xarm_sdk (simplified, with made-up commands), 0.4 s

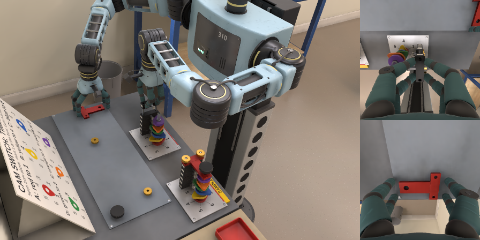R 425 -273 26, 1 0 -100, 100 -10 1, 95, tips 19 -56 131, 19 56 131, -19 56 131, -19 -56 131. L 310 -66 149, -1 0 -100, -11 -99 0, 13, tips 18 15 131, 19 -15 131, -19 -15 132, -19 15 131. Camera 853 699 887, -50 -56 -65, -79 60 9
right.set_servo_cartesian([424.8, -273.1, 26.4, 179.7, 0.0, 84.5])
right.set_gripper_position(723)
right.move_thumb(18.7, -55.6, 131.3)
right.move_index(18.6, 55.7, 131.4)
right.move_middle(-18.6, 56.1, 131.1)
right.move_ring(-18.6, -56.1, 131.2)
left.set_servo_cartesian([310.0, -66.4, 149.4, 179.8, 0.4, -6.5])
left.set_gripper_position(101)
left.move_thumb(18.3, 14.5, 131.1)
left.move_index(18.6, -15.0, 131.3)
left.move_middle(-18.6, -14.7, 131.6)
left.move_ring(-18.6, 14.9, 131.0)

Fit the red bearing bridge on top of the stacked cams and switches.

right.set_servo_cartesian([424.4, -272.4, 15.2, 179.6, 0.0, 84.6])
right.set_gripper_position(728)
right.move_thumb(18.7, -56.2, 131.1)
right.move_index(18.6, 56.0, 131.3)
right.move_middle(-18.6, 56.5, 131.0)
right.move_ring(-18.6, -56.5, 131.1)
left.set_servo_cartesian([310.2, -65.7, 142.1, 179.8, 0.4, -6.5])
left.set_gripper_position(0)
left.move_thumb(18.2, 8.0, 129.1)
left.move_index(18.6, -4.0, 127.3)
left.move_middle(-18.6, -4.5, 128.2)
left.move_ring(-18.6, 5.9, 127.8)
